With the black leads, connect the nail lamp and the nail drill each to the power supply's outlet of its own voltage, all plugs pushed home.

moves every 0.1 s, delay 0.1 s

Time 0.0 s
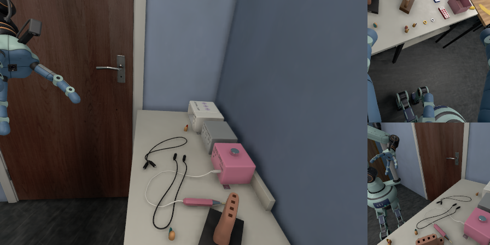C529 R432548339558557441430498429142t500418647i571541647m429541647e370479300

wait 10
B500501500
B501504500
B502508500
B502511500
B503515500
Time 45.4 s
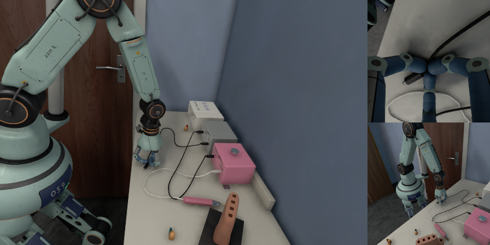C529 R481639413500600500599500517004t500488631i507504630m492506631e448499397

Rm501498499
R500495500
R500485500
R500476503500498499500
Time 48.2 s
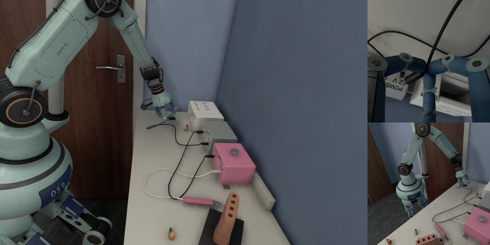C529 R497620474539592497495505600004t500488632i507504631m492506631e439501424

R510505514487489505500t500502499i499499500m502498499
R509506512487490507500
R509506511487491508500
R509506511486491508500
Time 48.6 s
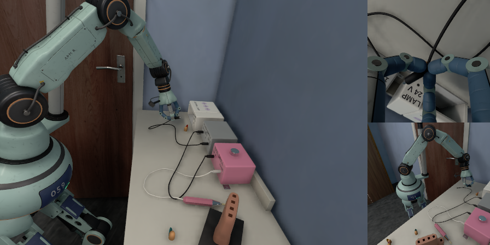C529 R501622479530594484478523595004t500488632i507504631m492506631e444510433

R509507511486491508500
R509507511487491508500t500503499i498499499m503497499
R509507511487490508500t500504498m503497498
R510507511487491507500i497498498m504496497
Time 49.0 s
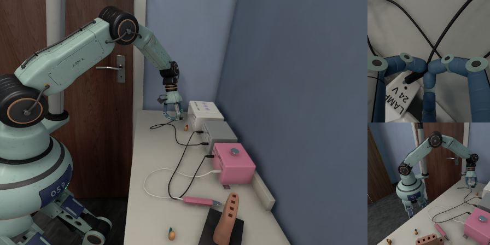C529 R505625483521593469461537584003t500488632i507504631m493506632e448523442

R512509511487491507500t500505497i496498497m505496496
R514510509490493506500t500504498m504496497
R517511506494496503500i497499498m503497498
R515508503i497498498
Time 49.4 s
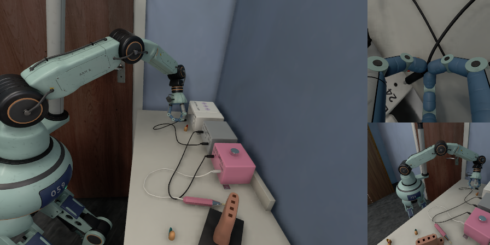C529 R511629487516589457450545574003t500488632i506504631m493506632e452540450

R508504501
R502501500t500502499i499499500m502497499
hold
hold
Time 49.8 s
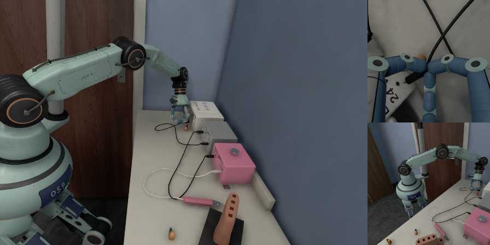C529 R513630487516589457449545573003t500488633i507504632m493506632e453543450

hold
R502500501500501501500
R504500501499503503500
R506501501499503504500
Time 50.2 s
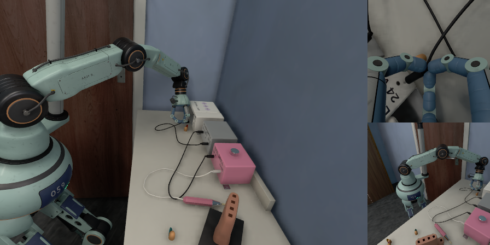C529 R514630487514589456450545574003t500488633i507504632m493506632e454546451

R506501501500503504500
R506500501500502502500
R507500501
R507500501500499500500
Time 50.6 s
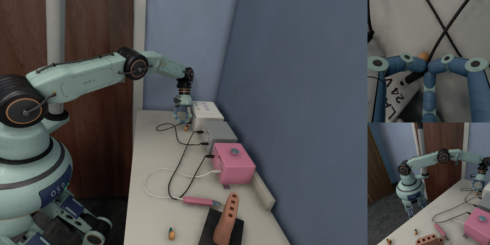C529 R516630488509589456451543576003t500488633i507504632m493506632e455554452

R506500501500497500500
R504500500500496499500
R504500500500496498500
R505500501500496498500
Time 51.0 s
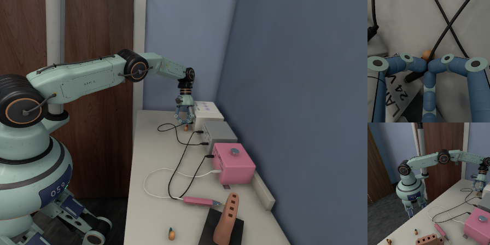C529 R518630488512589456447543573003t500488633i507504632m493506632e455554452

R506500501500497498500
R507500501500497498500
R507499502501498498500
R507499502501499497500
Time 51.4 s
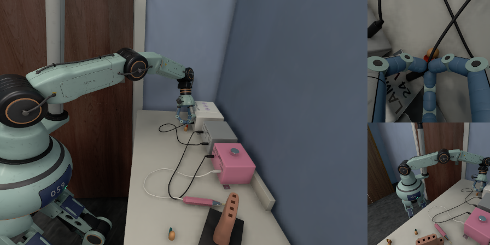C529 R520630488516589457446545571004t500489633i508504632m494506632e455553452

R509499502500499497500
Rt500502499
R508499502501499499500
Rm500497499
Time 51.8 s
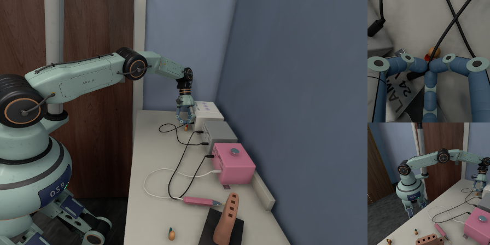C529 R520630488519588457446546571004t500489633i508505632m494507632e455552452

Ri498498499
Rt500501499i498499499
R504499501t500496500i503501500m495500500
R499500500t500487502i511506501m487504501
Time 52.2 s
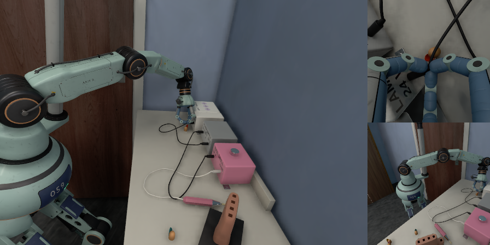C529 R520630488519588457446546571005t500489633i509506632m493508632e455551451

R498500500t500484501i517509500m482507500
R496499499500500499500t500484501i515508500m482507500
R493493500500500498500t500491500i509505500m490505500
R489487501501500497500m496502500
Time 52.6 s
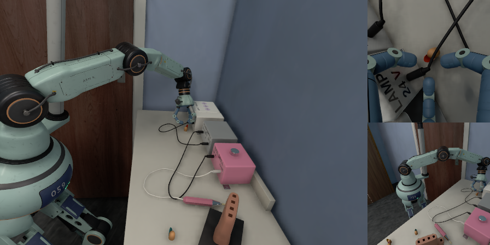C529 R518628488521588458447547571043t500470634i525515633m474515633e454546451

R485481501504499497500t500499499
R483478499508499497500
R484478497513499497500
R487481495516499498500
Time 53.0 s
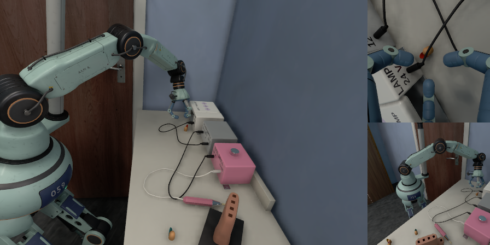C529 R512620488527591468449541575044t500469633i526515633m474515633e449527444

R488482494517499498500
R489483494516499498500
R489483494516499498500
R489484494517499498500
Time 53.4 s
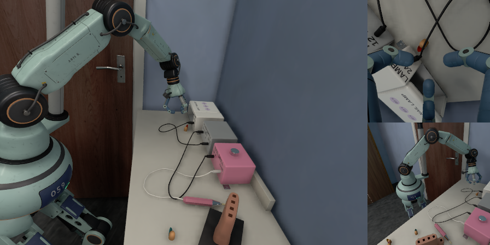C529 R507613486531595493449523583044t500469633i526515633m474515633e443509431

R489484494516498498500
R490486495514498499500
R492489496511499499500
R496493497507500499500
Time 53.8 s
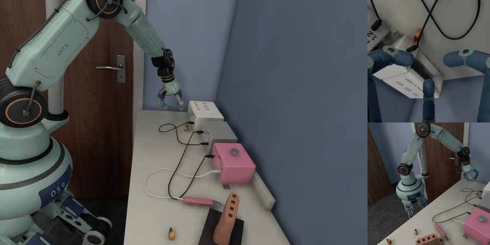C529 R502607485535593514447507585044t500469633i526515633m474515633e438498420

R498497499503500500500
hold
hold
hold
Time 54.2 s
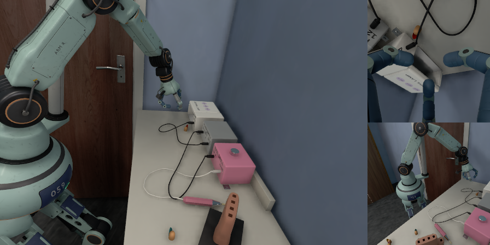C529 R502606485535592516447505585044t500469633i526515633m474515633e437497419

hold
hold
hold
hold
